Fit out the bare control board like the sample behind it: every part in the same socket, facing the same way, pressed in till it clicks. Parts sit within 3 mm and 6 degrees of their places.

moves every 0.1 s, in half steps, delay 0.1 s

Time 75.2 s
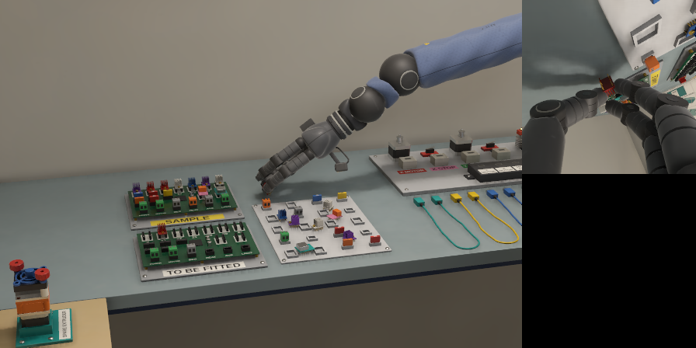C522 R500680682421560487483459411001t500487676i515515679m485506676e671598718

hold
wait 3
R498496496
hold
R501496497
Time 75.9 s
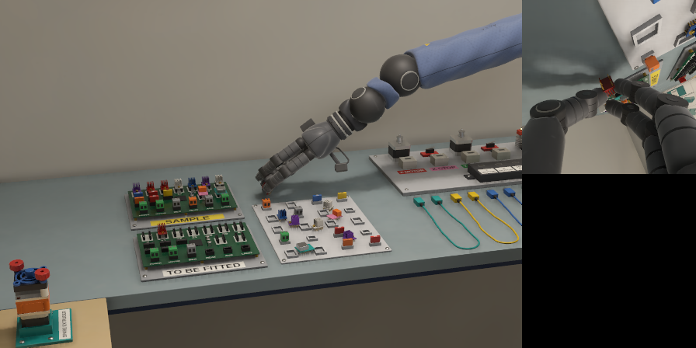C522 R500680681421559487484459410001t500487676i515515679m485506676e670598718

hold
hold
R499500498496496502500
R499502498492494502500
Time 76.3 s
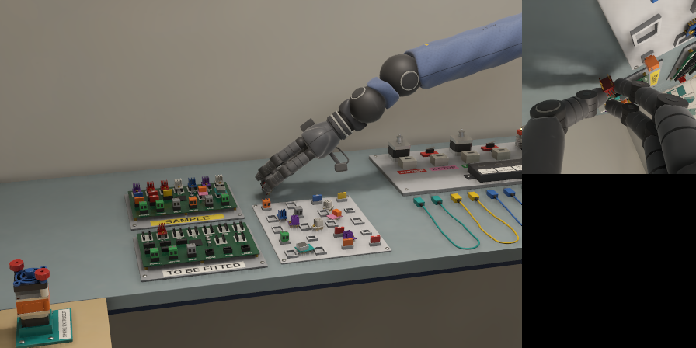C522 R500680681421559487484458411001t500487676i515515679m485506676e671598718

R500504500495494503500
R499504498
R500506496
R500504496
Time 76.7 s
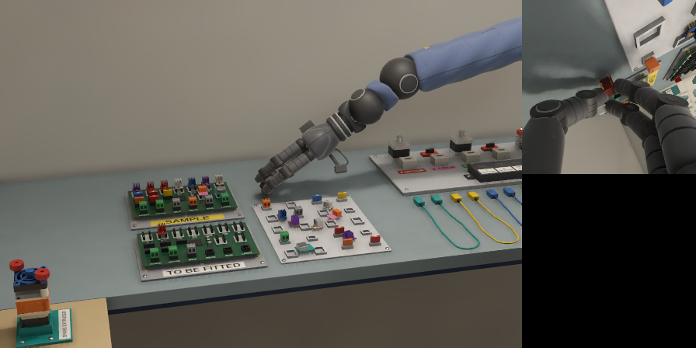C522 R500681681420558482488455411001t500487676i515515679m485506676e671600718

R501504497
R501502497
R501496497
hold
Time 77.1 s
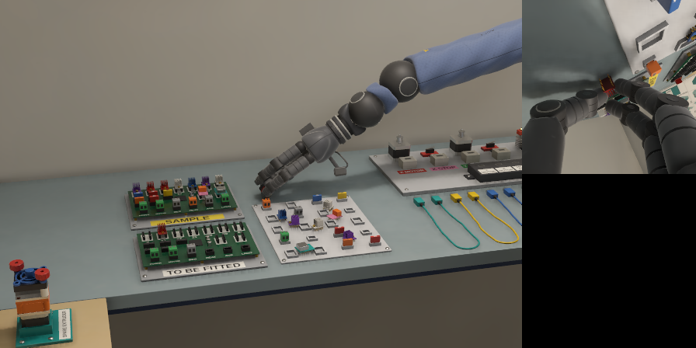C522 R500682681420558482488455411001t500487676i515515679m485506676e671600718

hold
hold
hold
hold
R505496497
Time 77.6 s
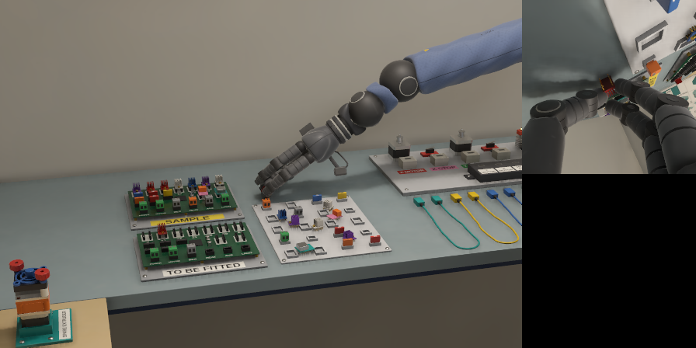C522 R500682681420558482488455411001t500487676i515515679m485506676e671600718

R510498497
R511498499499500498500
R511498499
R511498499
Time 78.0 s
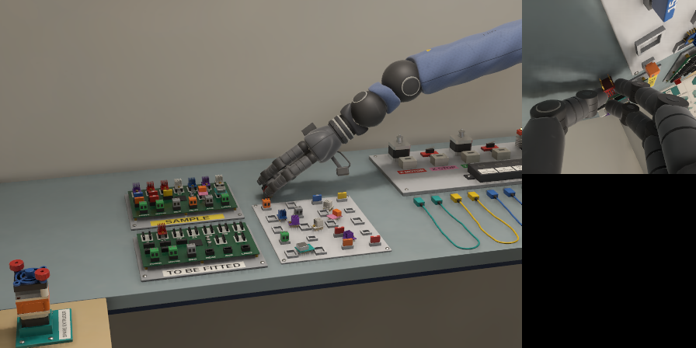C522 R501682681421558482487455412001t500487676i515515679m485506676e673600718

R511500499
R511500499
R511502499
R511504499
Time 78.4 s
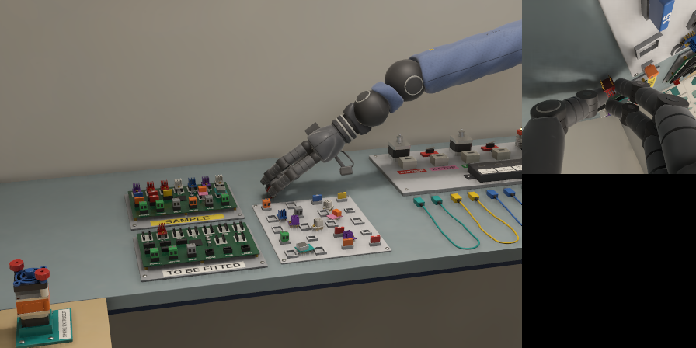C522 R503682682421558482487455412001t500487676i515515679m485506676e675601718

R511504499
hold
Rt500503499
hold
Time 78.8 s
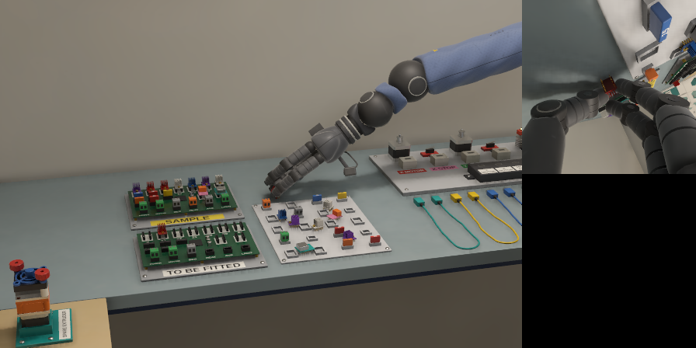C522 R505683682421558482487455412000t500489676i515516679m485506676e676601718

hold
R501490497
R502478495
R503470483501496497500i500488496
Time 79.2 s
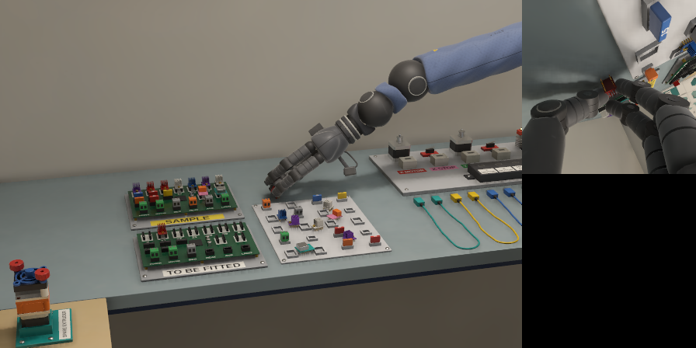C522 R505682682421558482487455412001t500488676i515516679m485506676e677601718

R504468467501490493500
R505476446502484490500e471472496
R505488437503480487500e462472496
R505502446503484487500
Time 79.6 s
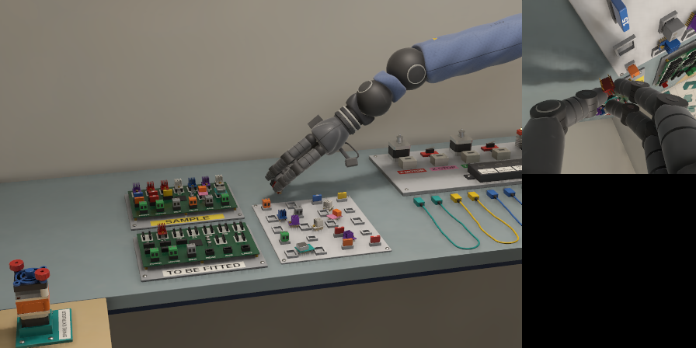C522 R506677674426562476492456410001t500487677i515514679m485506676e672595718

R503508461502488490500
R504508480
R503500492
hold
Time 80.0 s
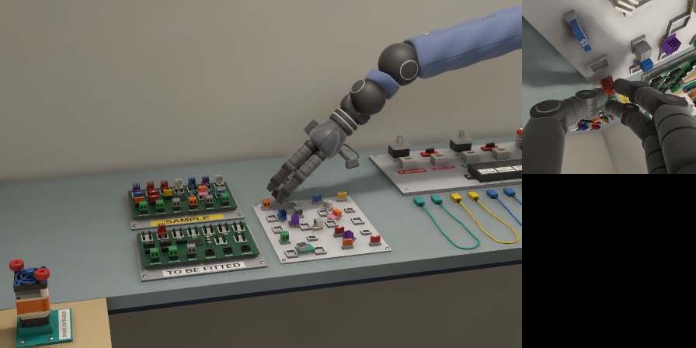C522 R507679667431567472496458410001t500487677i515514679m485506676e669594718

Rt500506498i500491497
hold
R499500494504504500500
R503504492510506502500
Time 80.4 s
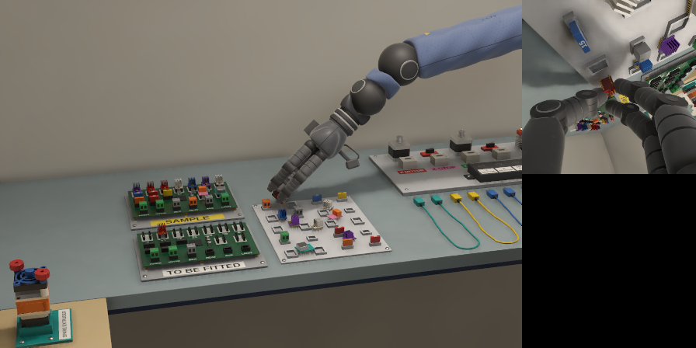C522 R507679667431567472496458409001t500487677i515515679m485506676e669594717

R505504491
R504502496
R504500500
R506500499
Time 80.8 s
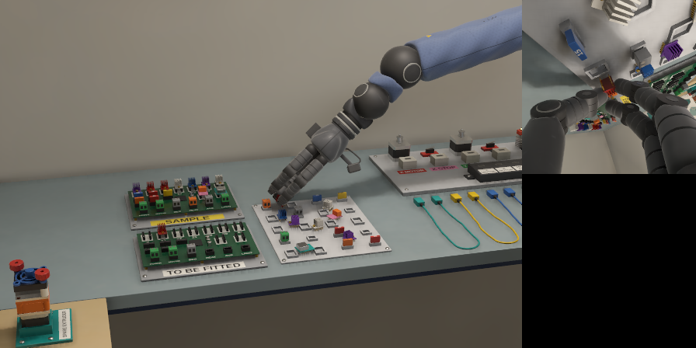C522 R507680667430567476494461408001t500487677i515515679m485506676e669594718

R508496498
R509494500
R510492502
R512494501
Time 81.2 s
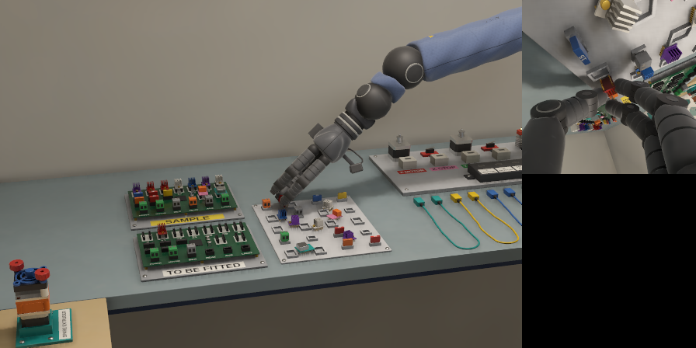C522 R509680667430567476494461408001t500487677i515515679m485506676e671595718

R513496500
R513498500
R513500500
R512500501
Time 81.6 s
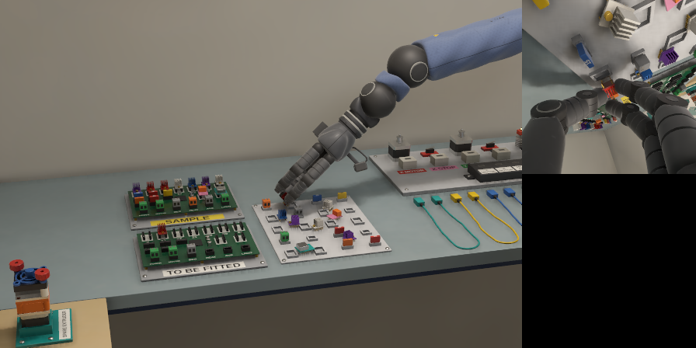C522 R511680668430567476494461408001t500487677i515515679m485506676e674595718

R512502501
R509502500
R505498497
R499490498
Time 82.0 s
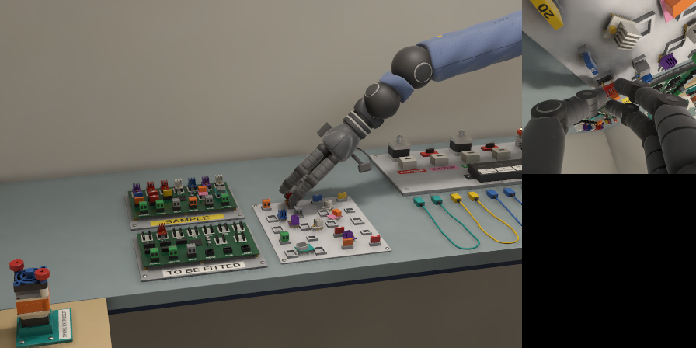C522 R513680668430567476494461408001t500487677i515515679m485506676e675596718

R496484502
R491480509
R483484524e490490498
R473490540
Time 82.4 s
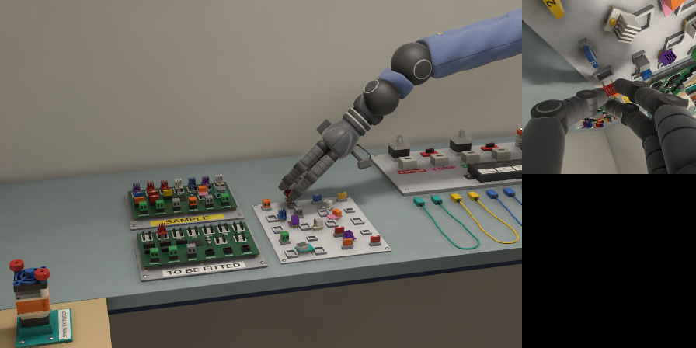C522 R512678670430567476494461408001t500487677i515515679m485506676e674594718

R467496550
R466500553
R471506541
R480510528503502501500t500505498i500489496
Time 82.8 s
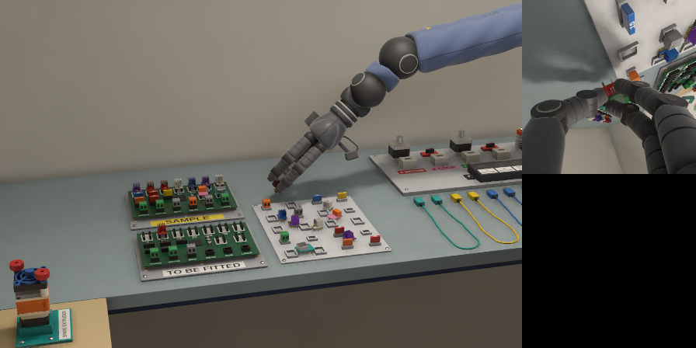C522 R505678680430567476494461408001t500487677i515515679m485506676e670594717

R491506513
hold
hold
hold
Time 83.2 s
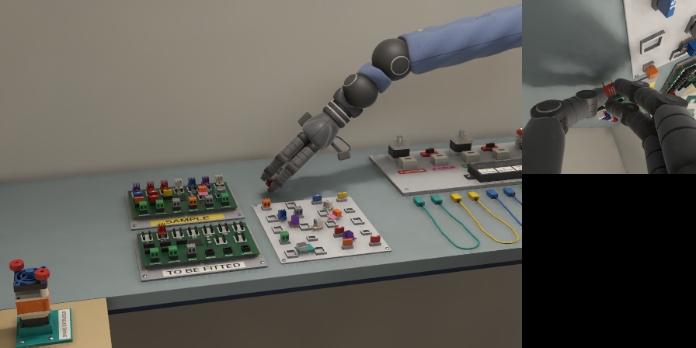C522 R503680683430567477494462408001t500487677i515515679m485506676e669595717

R501502497498500505500
R501508497497500513500
R504512498498500514500
R504508498497500513500e519520502
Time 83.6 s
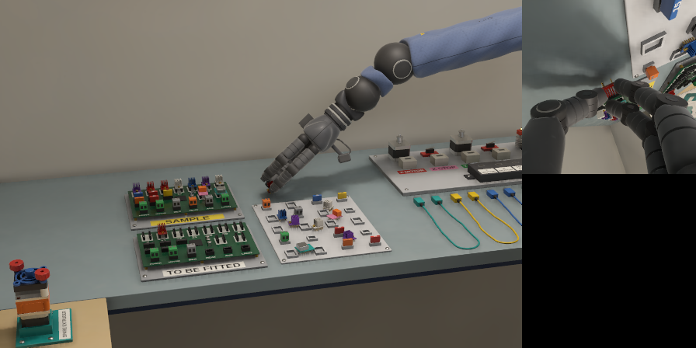C522 R503681683426563476496461408001t500487677i515515679m485506676e672598718

R503506496498500510500
R504504498
R504502498499500503500
Rt500504498i500492497
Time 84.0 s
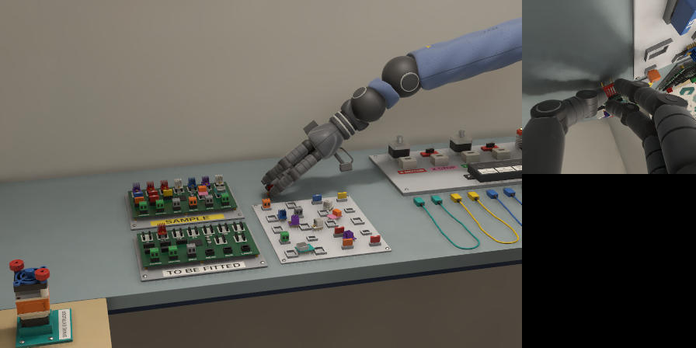C522 R503682683423559476498459409001t500487677i515515679m485506676e674600718

Rt500501499i500497499
Rt500499500i500501500m500501500
R501498497t500498500i500502500m500503500
Rt500497500i500503500m500504500
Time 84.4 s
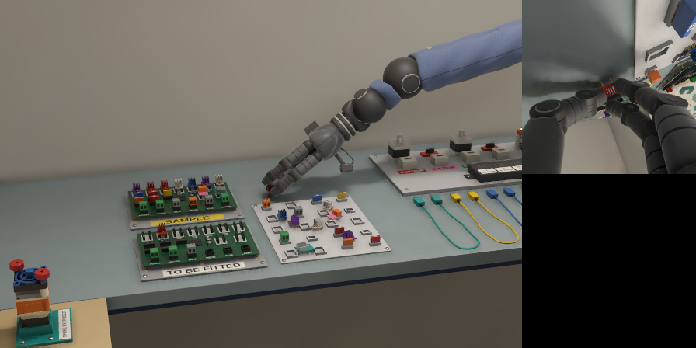C522 R503683683423558475498459409003t500486677i515516679m485506676e674600718

Rt500496500i500504499m500505500
Rt500495500i500504499m500508501
Ri500501499m500508502
Rt500498500
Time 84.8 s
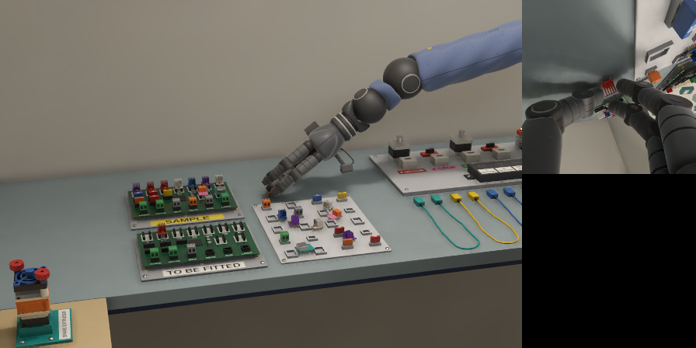C522 R503683683423558475498459409013t500481677i515520678m485513676e674600718

Rm500504501
Ri500499500
hold
hold
R504492498
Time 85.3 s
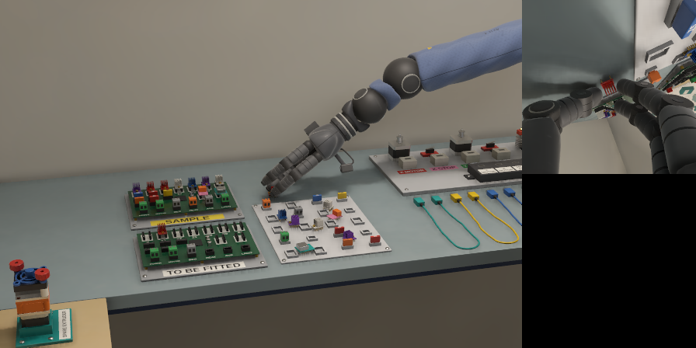C522 R503683683423558475498459409016t500480677i515519678m485518678e674600718

R506486499
R509480500
R510476502t500501500i500499500
R506470499500498500500
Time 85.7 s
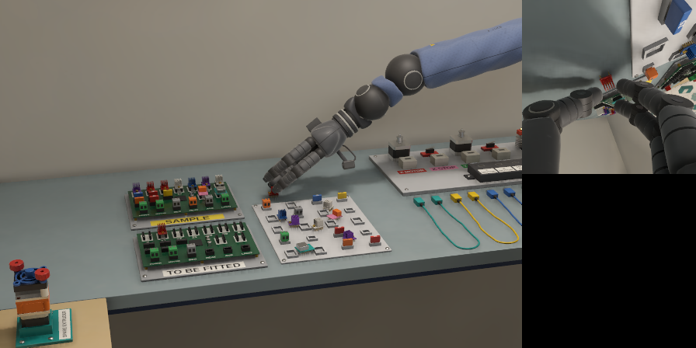C522 R505680684423558475498459409016t500480677i515519678m485518678e677600718

R501466497501494497500
R498470496503486492500
R496476497506476486500
R494484496510464479500e434452492
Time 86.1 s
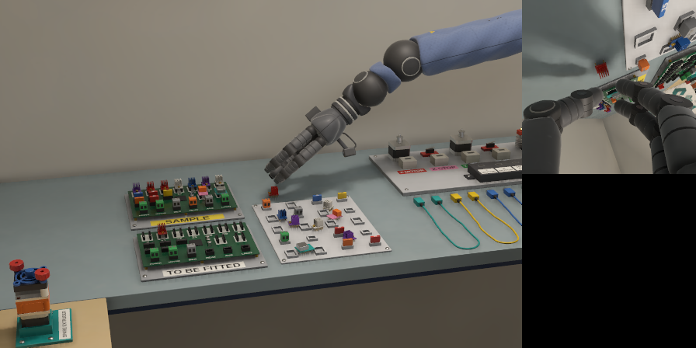C522 R505675684428563469505461408015t500481677i515518678m485518678e674595718

R492488497514456473500e409436487
R491490495517450471500e387428478
R492492493522446471500e370420466
R492494493524444472500e362412455
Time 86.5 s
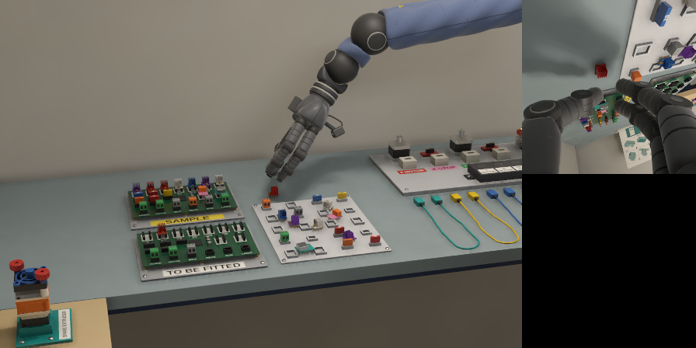C522 R504674683454578457530468410015t500481677i515518678m485518678e653581714

R492492493528444475500e357424446
R491492491531444478500e361434439
R493494490532444480500e363434429
R493494490534444483500e376446430
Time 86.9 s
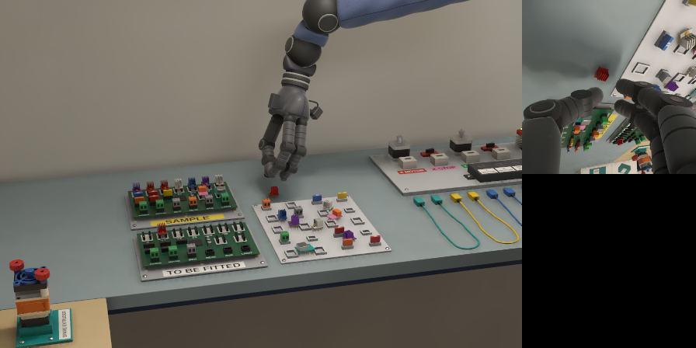C522 R503673682483591462560479423015t500481677i515518678m485518678e627566702

R495494489536444487500e390468436
R496496487536444491500e407468439
R496498488535446494500e423458438
R496498488532452497500e439458445
